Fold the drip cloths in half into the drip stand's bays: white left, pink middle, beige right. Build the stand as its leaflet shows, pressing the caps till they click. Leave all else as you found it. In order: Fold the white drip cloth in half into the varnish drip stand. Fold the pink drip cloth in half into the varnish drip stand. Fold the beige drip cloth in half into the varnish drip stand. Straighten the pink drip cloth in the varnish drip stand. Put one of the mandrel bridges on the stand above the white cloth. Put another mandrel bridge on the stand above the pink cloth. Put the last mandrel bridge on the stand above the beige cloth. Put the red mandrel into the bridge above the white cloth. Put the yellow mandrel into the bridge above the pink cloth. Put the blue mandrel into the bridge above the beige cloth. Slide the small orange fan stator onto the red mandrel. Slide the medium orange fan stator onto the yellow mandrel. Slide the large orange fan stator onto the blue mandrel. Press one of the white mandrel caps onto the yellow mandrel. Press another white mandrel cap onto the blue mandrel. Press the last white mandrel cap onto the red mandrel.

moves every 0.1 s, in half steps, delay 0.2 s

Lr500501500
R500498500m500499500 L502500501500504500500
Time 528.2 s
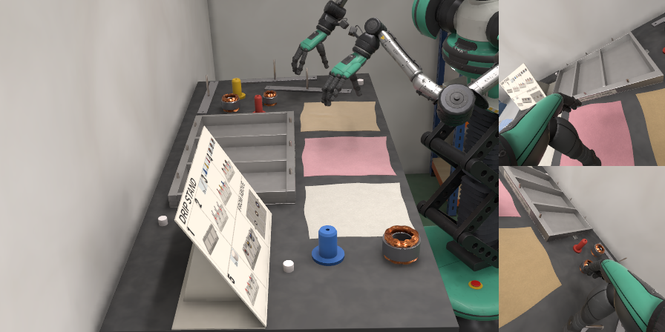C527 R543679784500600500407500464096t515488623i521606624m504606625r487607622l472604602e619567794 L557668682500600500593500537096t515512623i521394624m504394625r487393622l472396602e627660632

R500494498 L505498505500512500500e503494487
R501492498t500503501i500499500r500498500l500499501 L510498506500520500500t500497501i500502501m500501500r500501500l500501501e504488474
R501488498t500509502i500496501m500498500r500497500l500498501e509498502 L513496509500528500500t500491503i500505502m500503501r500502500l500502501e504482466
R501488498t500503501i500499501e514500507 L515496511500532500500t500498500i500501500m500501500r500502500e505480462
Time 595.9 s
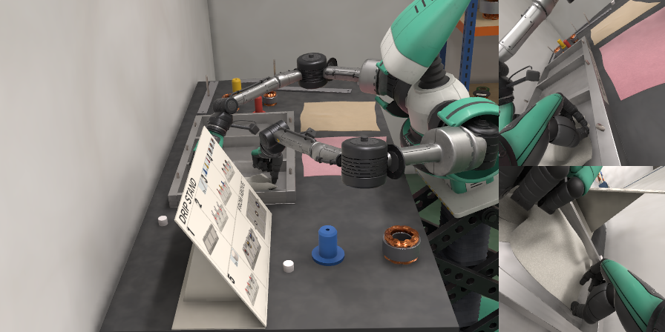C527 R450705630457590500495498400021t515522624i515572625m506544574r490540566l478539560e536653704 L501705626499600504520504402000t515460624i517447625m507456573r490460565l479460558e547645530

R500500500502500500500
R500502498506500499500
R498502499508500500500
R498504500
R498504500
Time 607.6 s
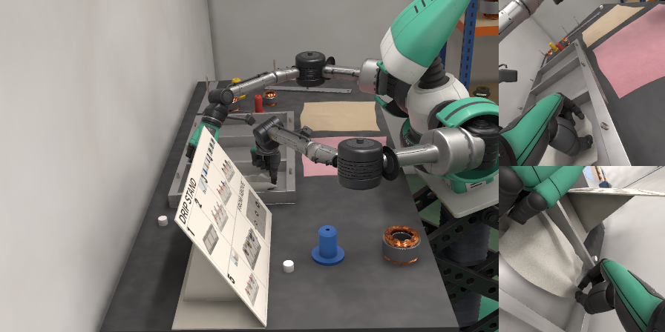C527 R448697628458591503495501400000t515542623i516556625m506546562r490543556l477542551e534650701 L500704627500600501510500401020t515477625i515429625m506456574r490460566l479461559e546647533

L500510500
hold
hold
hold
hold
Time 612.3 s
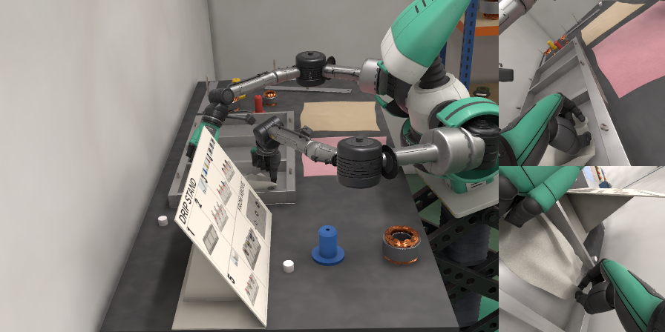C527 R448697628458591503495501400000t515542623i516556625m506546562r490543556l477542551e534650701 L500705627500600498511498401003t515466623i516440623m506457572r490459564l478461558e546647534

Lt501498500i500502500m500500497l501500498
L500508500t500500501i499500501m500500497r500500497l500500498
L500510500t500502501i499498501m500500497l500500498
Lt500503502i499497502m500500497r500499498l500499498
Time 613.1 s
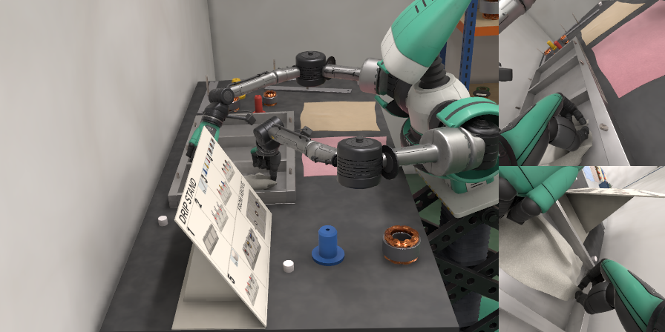C527 R448697629458591503495501400000t515542623i516556625m506546562r490543556l477542551e534650701 L500705628500600499511499401000t515461622i516444623m506456566r490459558l479459553e546647534

Lt500507502i499495502m500500504r500501506l500501505
Lt500502501i499497501m500501506r500500505l500501504
L499512496t501496499i500503499m500501503r500500501l500500501
L499510496t501490497i501508497m500500498r500500497l500500497
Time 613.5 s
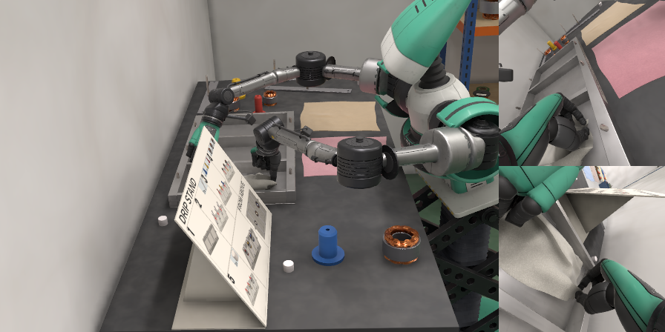C527 R448697629458591503495501400000t515542623i516556625m506546562r490543556l477542551e534650701 L500705628500600499511499401000t515463623i516443624m506456570r490460564l479460558e546647534

Lm500500497l501500497
Lt502489497i502509497m500500497r500500497
L501510498t502489496i502510496m500500497r500500497l501499498
Lm500500497l500500498
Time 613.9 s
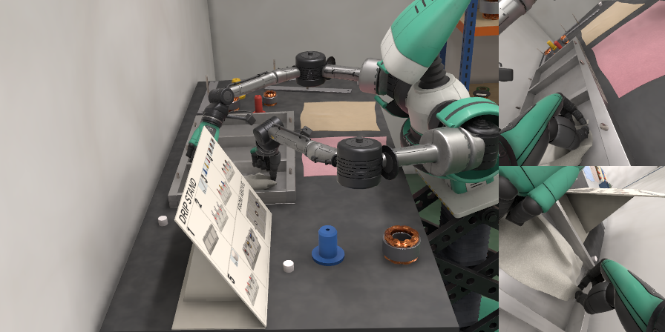C527 R448697628458591503495501400000t515542623i516556625m506546562r490543556l477542551e534650701 L500705627500600499511499401000t515460623i516445624m506456570r490460562l479461556e546647534

Lt501488496i501511496m500500497r500500497l500500498
Lm500500497r500499497l500500498
Li502511496m500500497l500499498
L500512498i502512496r499499498l500499498
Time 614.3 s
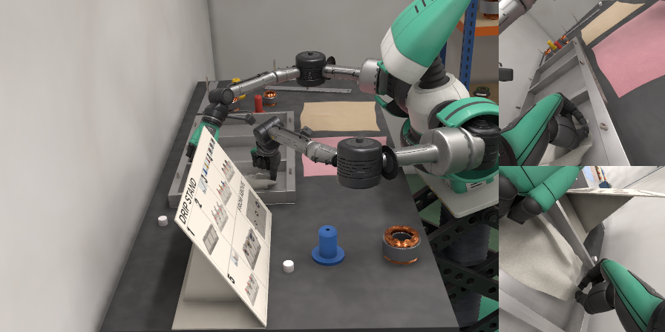C527 R448697628458591503495501400000t515542623i516556625m506546562r490543556l477542551e534650701 L500705627500600499511499401000t515460623i516445624m506456566r491460559l479460553e546647534

Lm500499498r499499499
Lr499499499l500499499
L500510498t502487495i502512495r500499499
Lr500499499
Lr500499499
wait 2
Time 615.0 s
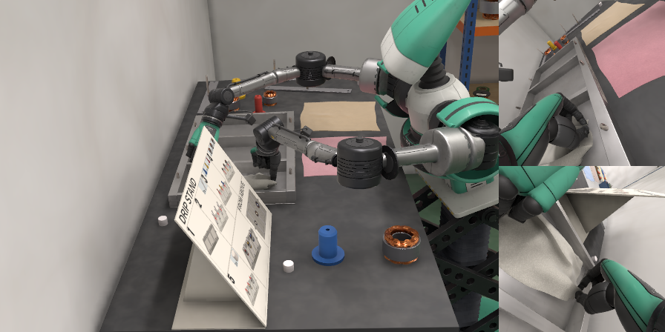C527 R448697629458591503495501400000t515542623i516556625m506546562r490543556l477542551e534650701 L500705627500600499511499401000t515460623i516445624m506455563r490457556l478458551e546647534

R498500500t502513495i503485494 L501502498
R498498500498500500500t502510496i502488495 L501492498
R498494499t501509497i501490496 L501478496502502500500
R498490499498500500500t500507498i500491497 L501462496
R499484496498500500500t501506498i501492497 L501458496502502500500
R499482496i501493497 L503458495
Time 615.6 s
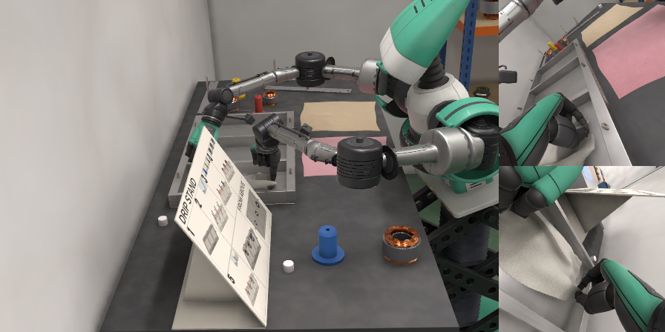C527 R447696628458591502495500400000t515542623i517556625m506546562r490543556l477542551e534650701 L500702627500600499510499400000t515460623i516445624m506455563r490457556l478458551e546647534

R497478495t501505499i501493498 L502460491500502500500
R496472491 L501460489500504500500e505480495
R497466486i501493498 L501462487500504500500
R497464486 L501460487500504500500
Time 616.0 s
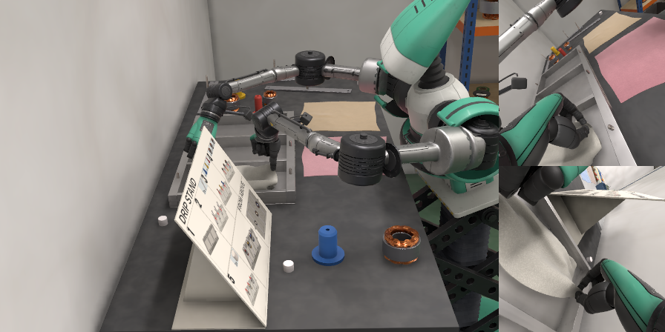C527 R446691627458591501495499400000t515541623i516556625m506546562r490543556l477542551e534649699 L500692625500600500508500400000t515460623i516445624m506455563r490457556l478458551e547643532

R497464486l501499500 L501464487
R496462485m500499501 L500464485500502498500
R496462485 L500464485500504498500
R498462486 L500464485
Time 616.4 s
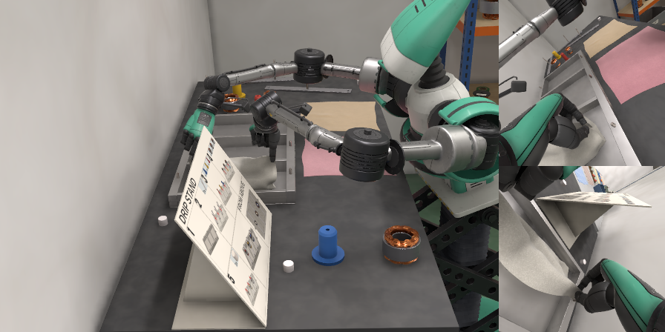C527 R445683624458591501495499400000t515542623i516556625m506545562r490543556l478542551e532646696 L501684622501600500506499400000t515460623i516445624m506455563r490457556l478458551e548640530

R498462486 L501466487500502500500
R497460486l501500501e496478483 L501464487500502500500e507482494
R497462486e496478483 L501462487500502500500e506480499
R499462488e498482484 L501462487500502500500e505484497
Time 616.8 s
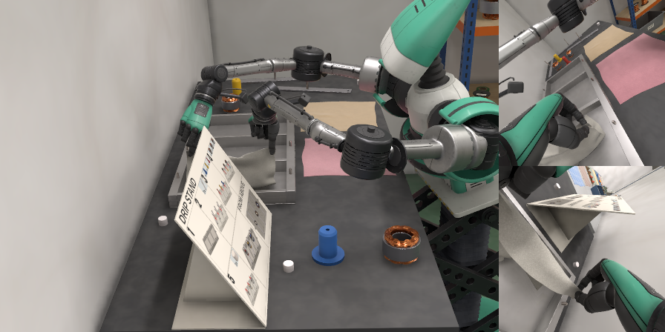C527 R445675621458591501495499400000t515541624i516556625m506545563r490543556l478542551e531642692 L500676619501600500504500400000t515460623i516445624m506455563r490457556l478458551e549637529

R499462488e498484484 L501460487e507484496
R499462488r500499500e497484482 L501460489
R499462488e500484484 L501462489
R499460488 L501460489
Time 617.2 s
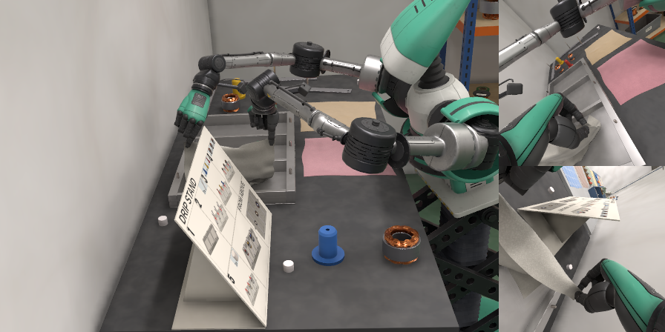C527 R444667618457591501495499400000t515541624i516556625m506545563r490543556l478542551e531638689 L500668616501600500503500400000t515460623i516445624m506455563r490457556l478458551e550634529

R499462490 L501462487
R499462488 L501460487
R499462488 L501460489
R501460487 L501460489
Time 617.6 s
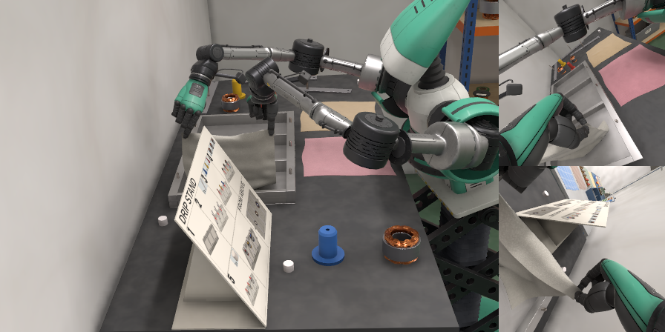C527 R444660616458591501495499400000t515541624i516556625m506545563r490542556l478541552e530636686 L500661614501600500503500400000t515460623i516445624m506455563r490457556l478458551e551632529

R499460490 L501460489
R499460490 L501460489e505482503
R499460490 L501460489e507480504
R499460490 L502462491e507480504
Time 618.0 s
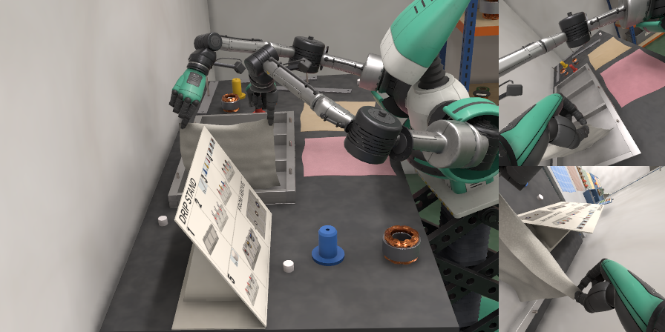C527 R444651613458591501495499400000t515541624i516556625m506545563r490542556l478541552e530631679 L500651611501600500503500400000t515460623i516445624m506455563r490457556l478458551e552628529

R500472492 L502472491
R500474494 L500476494
R501488498
hold
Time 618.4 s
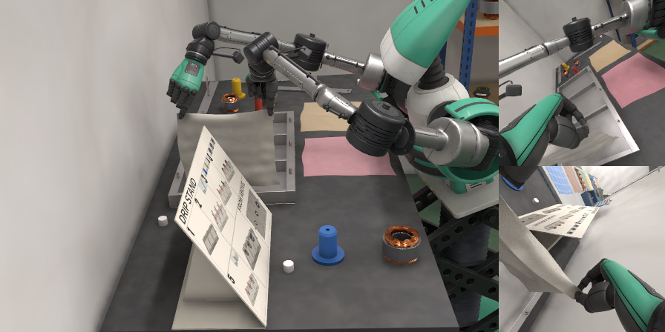C527 R443644612458591501495499400000t515541624i516556625m506545563r490542556l478541552e530628674 L500645610501600500503500400000t515460623i516445624m506455563r490457556l478458551e553625530

hold
L500498500
L500498500
hold
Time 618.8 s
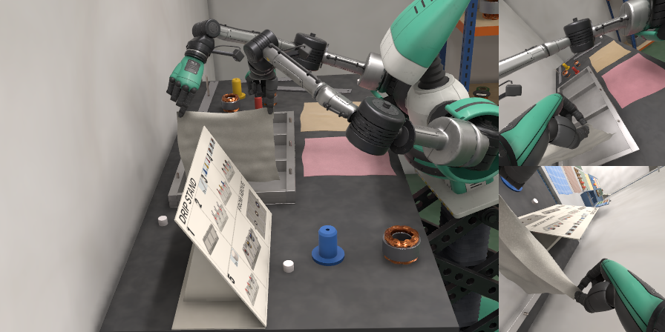C527 R444644611457590501495499400000t515541624i516556625m506545563r490542556l478541552e530628673 L501644610501600500503500400000t515460623i516445624m506455563r490457556l478458551e553625530

hold
hold
hold
hold
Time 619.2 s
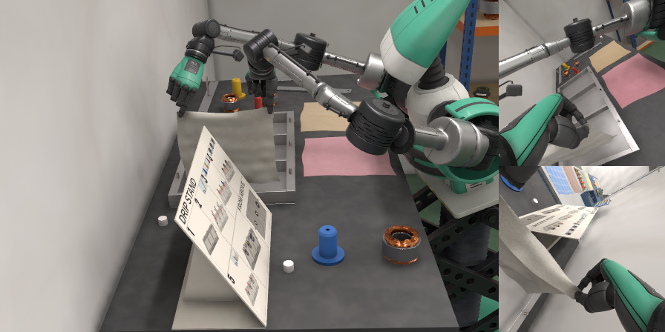C527 R444644611457590501495499400000t515541624i516556625m506545563r490542556l478541552e530628674 L500644610501600500503500400000t515460623i516445624m506455563r490457556l478458551e553625530

hold
hold
hold
hold
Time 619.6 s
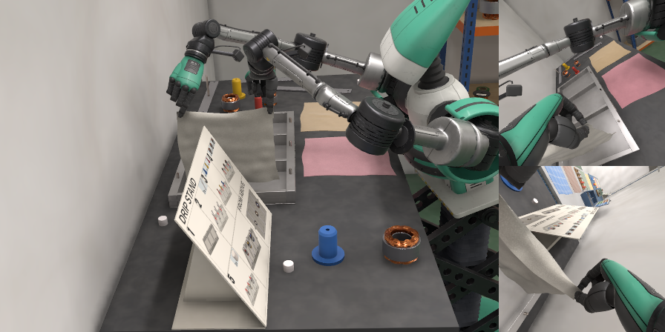C527 R444644611457590501495499400000t515541624i516556625m506545563r490542556l478541552e530628674 L500644610501600500503500400000t515460623i516445624m506455563r490457556l478458551e553625530

hold
hold
hold
hold
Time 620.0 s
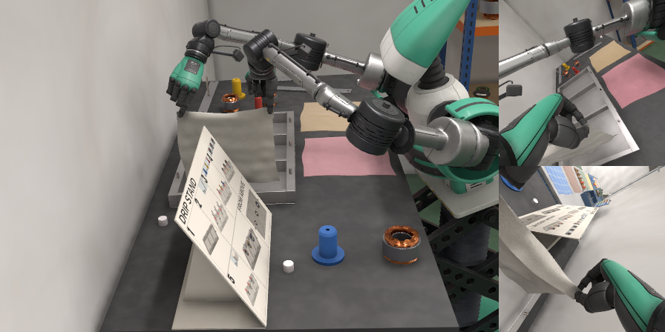C527 R444644611457590501495499400000t515541624i516556625m506545563r490542556l478541552e530628674 L500644610501600500503500400000t515460623i516445624m506455563r490457556l478458551e553625530

hold
hold
hold
R502498508 L502500508
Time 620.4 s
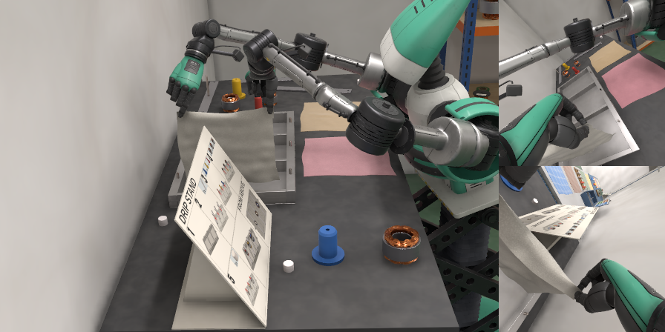C527 R444644611457590501495499400000t515541624i516556625m506545563r490542556l478541552e530628674 L500644610501600500503500400000t515460623i516445624m506455563r490457556l478458551e553625530

R503500518 L503500518
R502500531 L501500529500502500500
R504502538 L503500536
R504504540e505500536 L504502540500502502500
R504504538e506500533 L504502540
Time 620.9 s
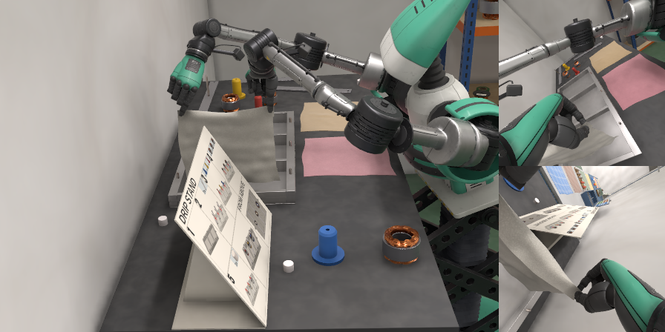C527 R444644615457590501495499400000t515541624i516556625m506545563r490542556l478541552e530628677 L501644613501600500502500400000t515460623i516445624m506455563r490457556l478458551e552624533

R504504538e506502531 L504504538
R504508538500498498500 L504506538500502500500
R502506539 L502504539
R504508538 L502506539500502502500
